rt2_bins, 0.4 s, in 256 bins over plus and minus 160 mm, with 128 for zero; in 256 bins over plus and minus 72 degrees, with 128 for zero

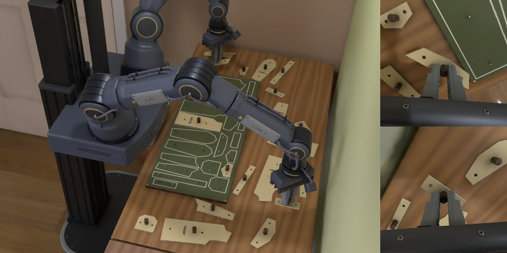R 629 -254 69, 1 0 -100, -76 -65 -1, 11. L 278 356 67, 0 0 -100, -58 -82 0, 11. Base. Camera 612 -1298 1294, -19 71 -68, 97 26 0

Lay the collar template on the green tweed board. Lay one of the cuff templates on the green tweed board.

0 49 130 131 129 128 129 255 151 45 132 128 128 158 255 128 128 128
